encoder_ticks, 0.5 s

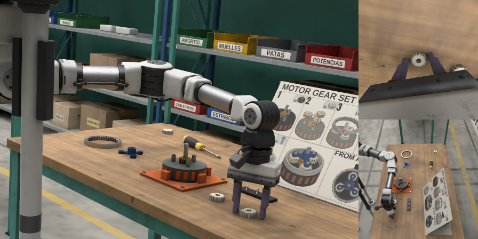R joints 43 92 96 76 86 85 61, 335 -601 14, 0 1 -100, 0 100 1, 52. Torso joints 635. Base. Camera -944 -933 464, 91 37 -19, 39 -92 9
2540,3099,3138,2912,3026,3020,2743,52,635,0,0,2048

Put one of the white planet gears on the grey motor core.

2540,3099,3138,2912,3026,3020,2743,28,635,0,0,2048
